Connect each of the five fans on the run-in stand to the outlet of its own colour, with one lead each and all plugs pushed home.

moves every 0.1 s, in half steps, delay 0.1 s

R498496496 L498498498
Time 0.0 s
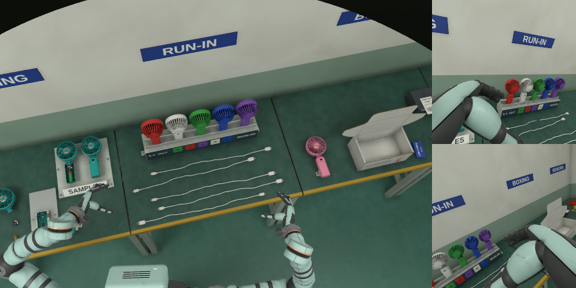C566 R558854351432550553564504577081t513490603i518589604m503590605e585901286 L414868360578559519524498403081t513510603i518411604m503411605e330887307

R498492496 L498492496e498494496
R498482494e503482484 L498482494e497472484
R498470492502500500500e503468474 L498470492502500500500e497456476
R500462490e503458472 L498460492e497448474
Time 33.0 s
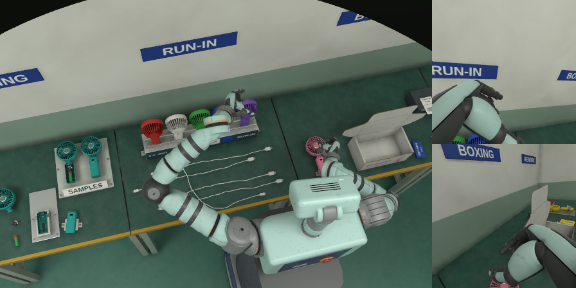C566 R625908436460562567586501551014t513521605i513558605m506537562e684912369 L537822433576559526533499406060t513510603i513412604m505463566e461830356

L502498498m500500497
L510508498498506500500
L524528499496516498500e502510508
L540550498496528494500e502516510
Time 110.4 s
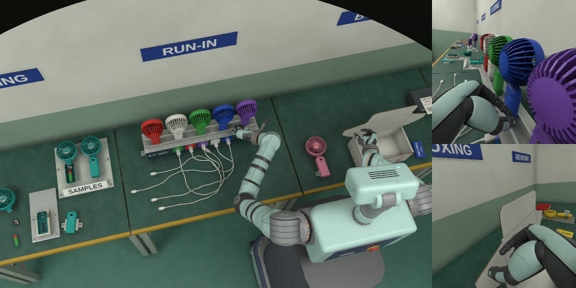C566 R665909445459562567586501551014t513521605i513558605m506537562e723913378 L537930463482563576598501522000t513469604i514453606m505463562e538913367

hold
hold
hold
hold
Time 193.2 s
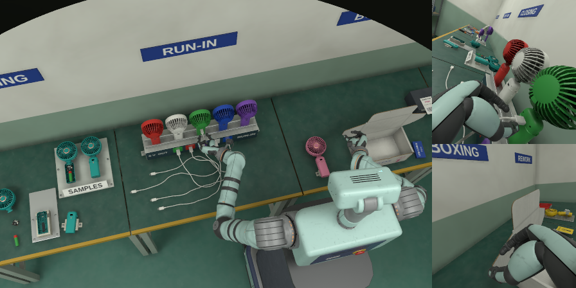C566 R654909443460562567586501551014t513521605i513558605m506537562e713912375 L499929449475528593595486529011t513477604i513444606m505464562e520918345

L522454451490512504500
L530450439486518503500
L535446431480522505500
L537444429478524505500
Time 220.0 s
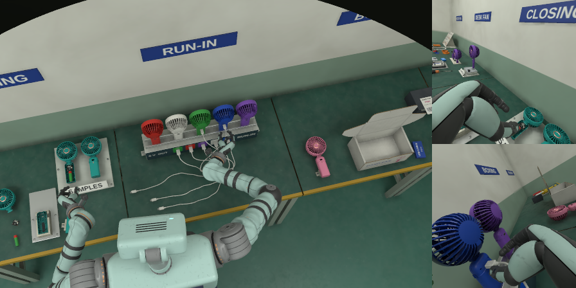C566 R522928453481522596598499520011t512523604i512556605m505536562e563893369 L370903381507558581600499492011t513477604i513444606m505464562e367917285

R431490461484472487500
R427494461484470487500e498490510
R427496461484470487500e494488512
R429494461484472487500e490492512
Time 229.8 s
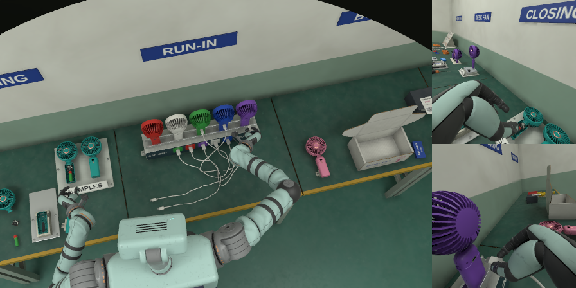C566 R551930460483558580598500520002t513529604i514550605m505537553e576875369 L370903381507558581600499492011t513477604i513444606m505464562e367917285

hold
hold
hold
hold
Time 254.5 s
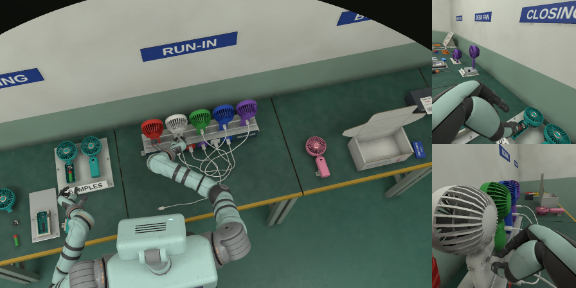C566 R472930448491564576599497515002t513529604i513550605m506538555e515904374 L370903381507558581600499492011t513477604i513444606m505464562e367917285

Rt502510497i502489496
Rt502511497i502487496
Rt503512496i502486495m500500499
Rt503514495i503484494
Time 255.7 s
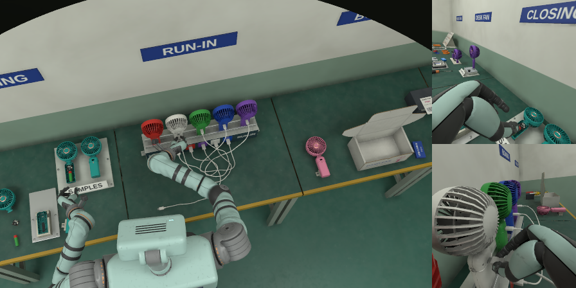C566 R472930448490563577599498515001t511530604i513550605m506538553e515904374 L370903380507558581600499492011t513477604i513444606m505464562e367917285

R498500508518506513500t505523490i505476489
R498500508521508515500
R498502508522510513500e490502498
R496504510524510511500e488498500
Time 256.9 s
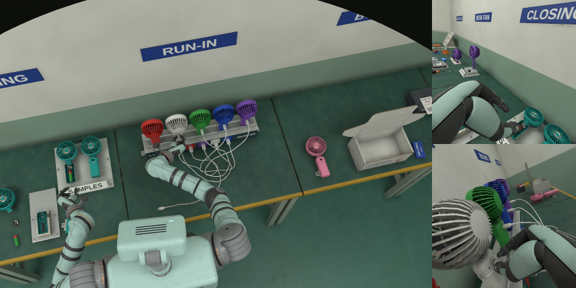C566 R471930449492539592599511504000t509532603i514550606m506538553e512906372 L370902380507558581600499492011t513477604i513444606m505464562e367917285

R500498504t505508497i502488495m500498503
R502498502t504495501i500501499m499500505
R502496498t503491501i499506500m499499506
R504496498t503490501i499507500m500500505
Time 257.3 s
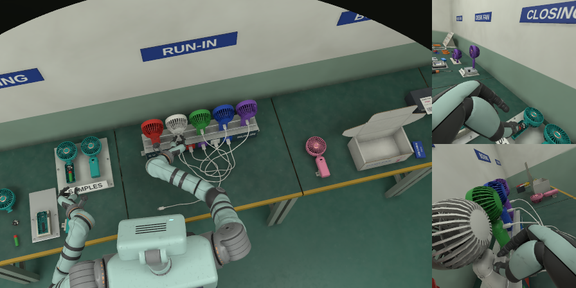C566 R471930449492540591599511504001t510530603i514551605m506536555e512906371 L370903381507558581600499492011t513477604i513444606m505464562e367917285

R504498494502498500500i499506500
R506500488512494496500t500497500i499502500m500500502
R509504482522488491500m500500502
R511508476526484489500i500499500
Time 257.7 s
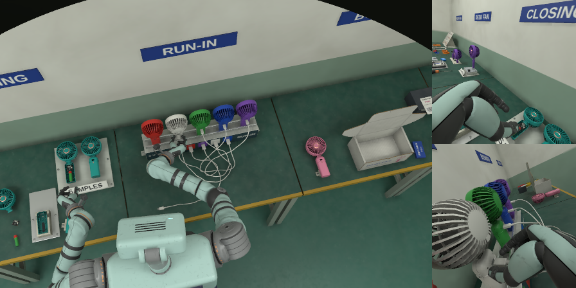C566 R471930449490536593599509507013t513521604i513558605m506536560e514907370 L369903381507558581600499492011t513477604i513444606m505464562e367917285

R511510474526484491500m500500502
R507506484516490495500
R504500494
R502498498
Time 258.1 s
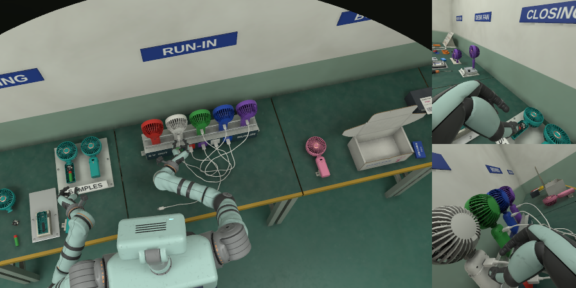C566 R473932444483521596598501518013t513521604i513558605m505536562e520911367 L370903381507558581600499492011t513477604i513444606m505464562e367917285

hold
Rt500501500i500497500
R500496498t500504500i500495500
R498496498
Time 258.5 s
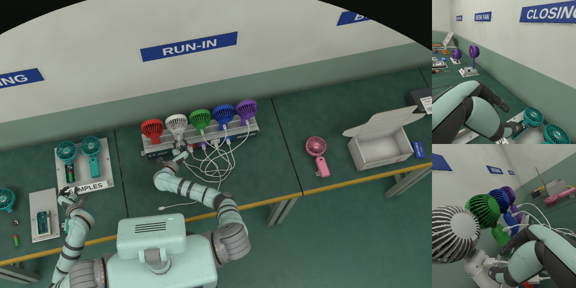C566 R473932444483521596598500518013t513521604i513557605m505536562e520911367 L370903381507558581600499492011t513477604i513444606m505464562e367917285

R498496500i501495500
R498496500t500503500i501495500
R500496500i501495500
Rt500503500i500496500
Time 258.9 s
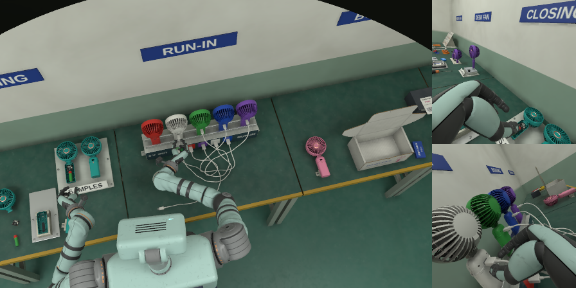C566 R472932445483521596598500518006t513525604i513551605m505536563e519911367 L370903381507558581600499492011t513477604i513444606m505464562e367917285

R502498500t500503501i499500500
Rt500503501i500501500
Rt500504500i500501500
Rt500503499i501495499m500500499
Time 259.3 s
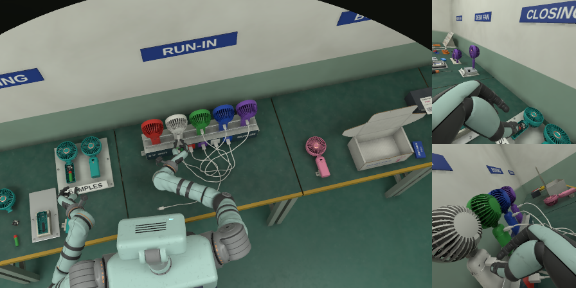C566 R472932445483521596598500518002t513528605i513549606m505536563e519911367 L370903381507558581600499492011t513477604i513444606m505464562e367917285

Rt500505498i501492498m500500497
Rt500502498i501493498
R502498498t500504498i501493498m500500497
R502498496m500500497
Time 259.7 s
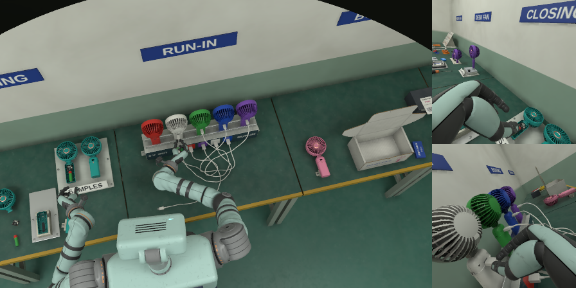C566 R472932445483521596598500518000t513531604i514545605m505536560e519911367 L370903381507558581600499492011t513477604i513444606m505464562e367917285

R500500496t500504499
Rt500503500i501496499m500500497
Rt500502500i500497499
R502498498m500501499
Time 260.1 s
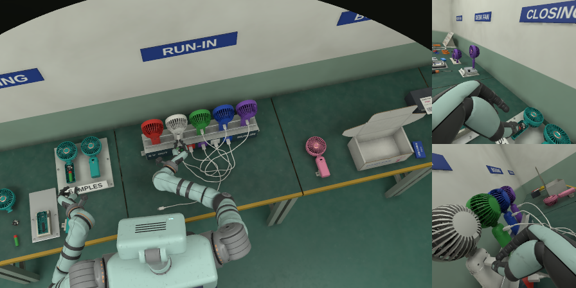C566 R472932444483521596598500518000t513531604i514545605m505536557e519911367 L370903381507558581600499492011t513477604i513444606m505464562e367917285

hold
Rm500500501
hold
hold
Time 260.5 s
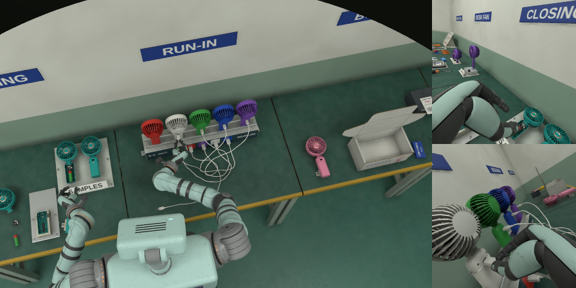C566 R472932444483521596598500518000t513530604i514545605m505537556e519911367 L370903381507558581600499492011t513477604i513444606m505464562e367917285

Ri500498499m500500501
Rt500499500i500502500m500500502
Rt500496500i499507500m500499503
Rt500495500i499508500m500499503
Ri499508500m500499503
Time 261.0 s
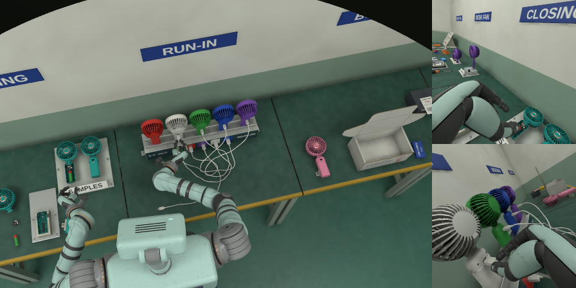C566 R472932444483521596598500518001t513529604i513548605m506536559e519911367 L370903381507558581600499492011t513477604i513444606m505464562e367917285

Ri500504501m500500502
Ri500501501
R502496496m500501501
hold
hold
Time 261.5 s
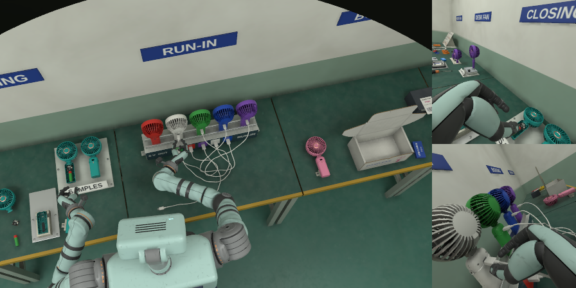C566 R472932444483521596598500518007t513526604i513553606m506536562e519911367 L370903381507558581600499492011t513477604i513444606m505464562e367917285

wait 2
R500502498
R500504498
R502502498
hold
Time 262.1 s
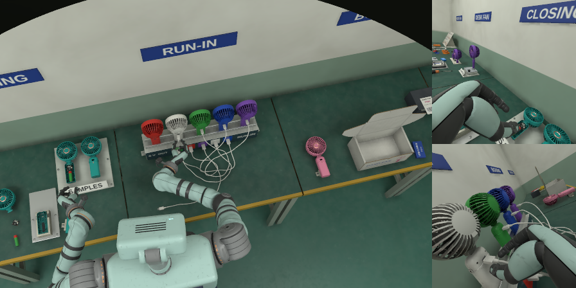C566 R472933444483521596598500518007t513525604i513553606m506536562e519911366 L370903381507558581600499492011t513477604i513444606m505464562e367917285

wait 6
Rt500504501i501494500
R500496498
Rt500504500i500495500
Rt500503499i500496499
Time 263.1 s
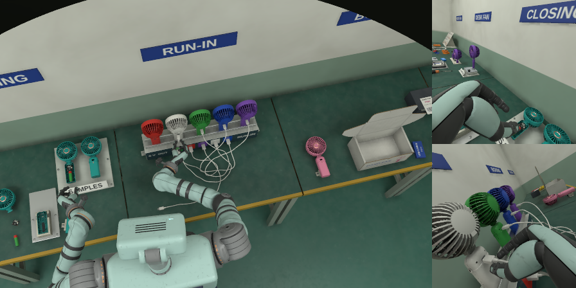C566 R471933444483521596598500518003t513528605i514549606m506536562e519911366 L370903381507558581600499492011t513477604i513444606m505464562e367917285

Rt500503500i500499500
hold
hold
Ri500499499
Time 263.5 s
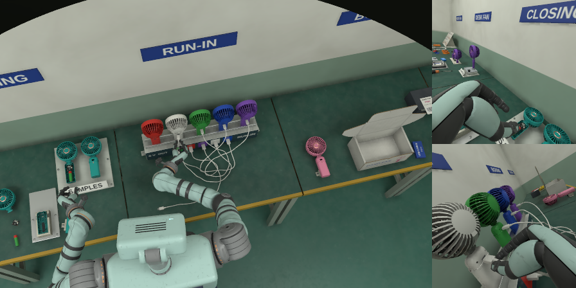C566 R471933444483521596598500518000t513531605i514548606m506536562e519911366 L370903381507558581600499492011t513477604i513444606m505464562e367917285

hold
Rt499501499
hold
R502496500
R502496502
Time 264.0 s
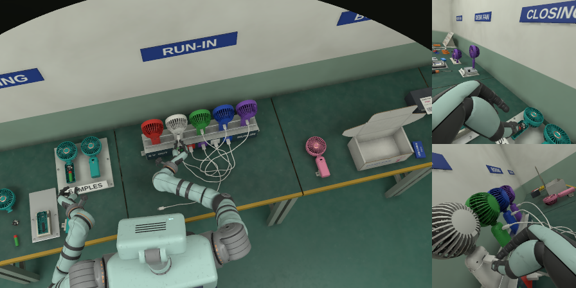C566 R471933444483521596598500518000t513531605i513548605m506536562e519911366 L370903381507558581600499492011t513477604i513444606m505464562e367917285

hold
R502496502
R502496504
R502494504
R504494504
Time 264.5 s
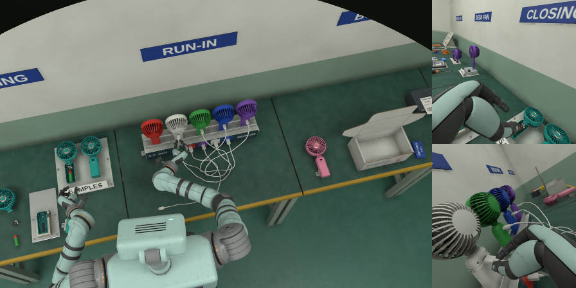C566 R472933445483521596598500518000t512531604i514547605m506536562e519911367 L370903381507558581600499492011t513477604i513444606m505464562e367917285

R504492506t501502499
R504492506t501505499i501496499m500500499
R504494506t501509497i501492497m500500497
Rt501509497
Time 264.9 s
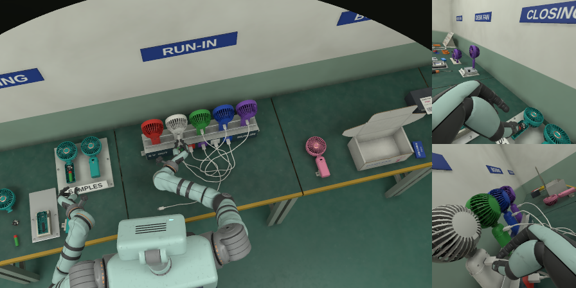C566 R472932445483521596598501518000t512531604i514547605m506536562e519911367 L370903380507558581600499492011t513477604i513444606m505464562e367917285

R502496506m500500497
Rm500500497
hold
R500498506m500500497
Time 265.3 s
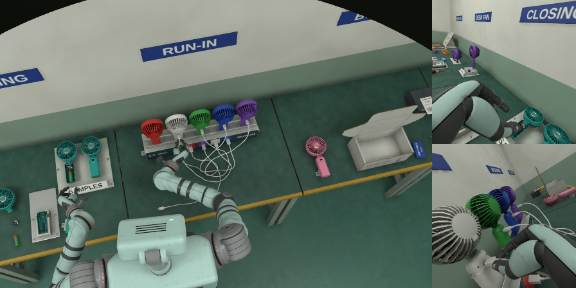C566 R472932445483521596598501518000t512533604i514546605m506537558e520911367 L370903380507558581600499492011t513477604i513444606m505464562e367917285

R500498508t501507498i501494498
R500496510m500500497
R498496512t501506498
R497498514i501495498m500500498
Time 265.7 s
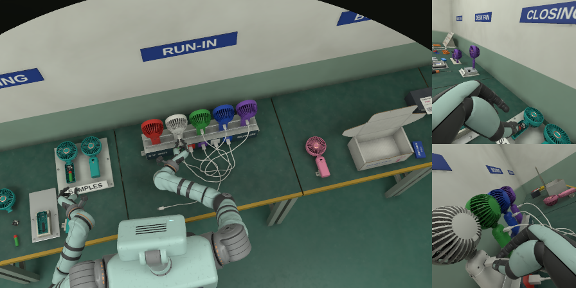C566 R473931445483521596598501517000t512533604i514546605m506537555e519911367 L370903380507558581600499492011t513477604i513444606m505464562e367917285

R497498516m500501498
R495498518m500501499
R495498520
R495498516
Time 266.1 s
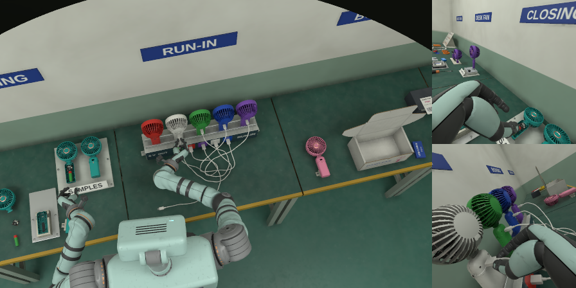C566 R472932446483521596598500517000t512533604i514547604m506538553e519910367 L370902380507558581600499492011t513477604i513444606m505464562e367917285

hold
hold
hold
R500498506t501503499i501496499m500499501e506494506
R502498494t501498500i500501500m500499504
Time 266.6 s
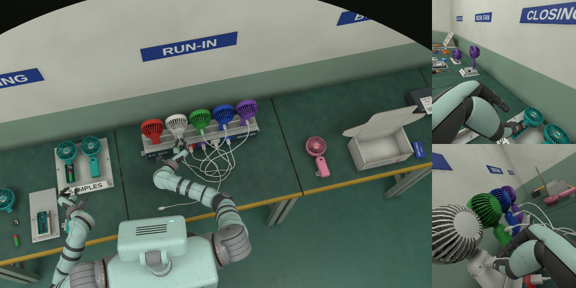C566 R472932446483521596599501517000t512533603i514547604m506538553e518910368 L370902380507558581600499492011t513477604i513444606m505464562e367917285

R504498492t500492501i499506501m500498505
R504496492t500490501i499508501m499500507
hold
R502496492m500501504
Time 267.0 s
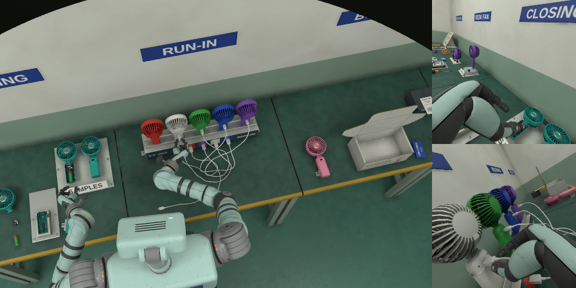C566 R472932446483521596598500518004t512527604i513552605m506536559e520911368 L369903381507558581600499492011t513477604i513444606m505464562e367917285

Rm500500502
R502496498
R504484488
R505474474500498498500
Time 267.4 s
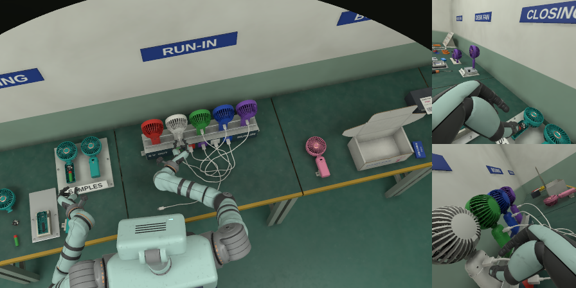C566 R473932444483521596598500518011t512523605i513556606m505537562e520911367 L370903381507558581600499492011t513477604i513444606m505464562e367917285

R505476466496490496500
R505480462490482492500
R502486460486476489500
R500492460484472487500
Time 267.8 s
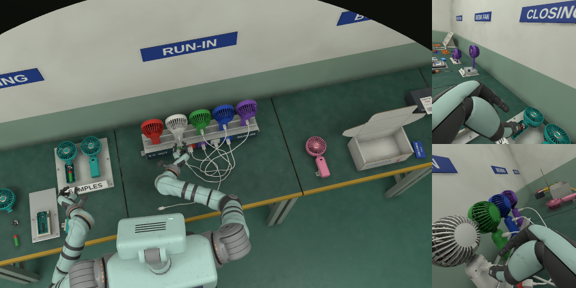C566 R473927438476526594597498525011t512523605i513556606m505537563e528913365 L370903381507558581600499492011t513477604i513444606m505464562e367917285

R497496462484472487500e550494498
R497496462484472487500
R497494462484472487500
R498494460484472487500
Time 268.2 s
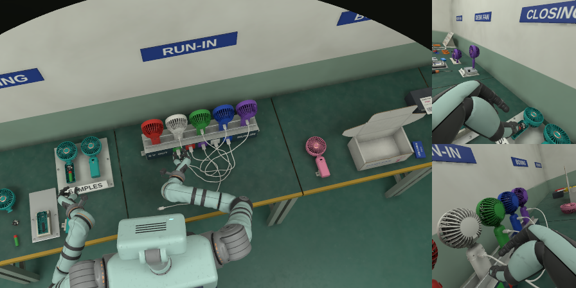C566 R472927429460540583589493546011t512523605i513556606m505537563e538912363 L370903381507558581600499492011t513477604i513444606m505464562e367917285

R498496460484472487500
R498496460482472487500
R497496462482472487500
R495498464484470487500
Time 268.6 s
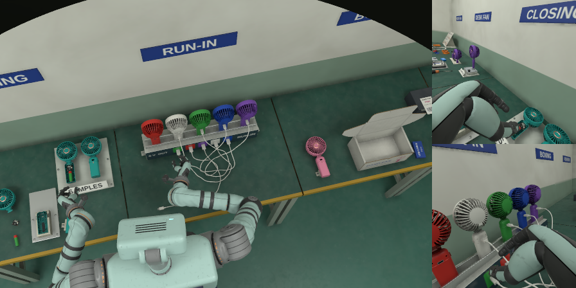C566 R470927420449554567576492565011t512523605i513556606m505537563e547910363 L370903381507558581600499492011t513477604i513444606m505464562e367917285

R497502466484472487500
R497504468484472487500
R497504468482472487500
R497508468484472489500
